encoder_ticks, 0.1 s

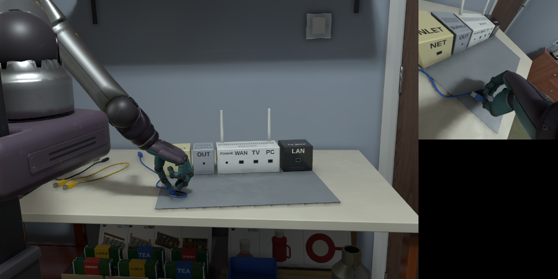R joints -42 68 -40 123 -2 -14 89, 449 -66 37, 8 5 -100, 52 -85 0, 11, tips 16 37 122, 23 61 124, 6 64 123, -10 41 65, -21 39 59. Torso joints 775. Base. Camera -450 -489 386, 92 32 -23, 33 -94 -3
1576,2821,1589,3448,2022,1889,3066,11,16,37,122,23,61,124,6,64,123,-10,41,65,-21,39,59,775,0,0,2048

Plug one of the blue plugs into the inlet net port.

1575,2850,1601,3425,2045,1896,3080,12,15,34,123,24,62,125,6,63,124,-10,41,65,-22,39,60,775,0,0,2048
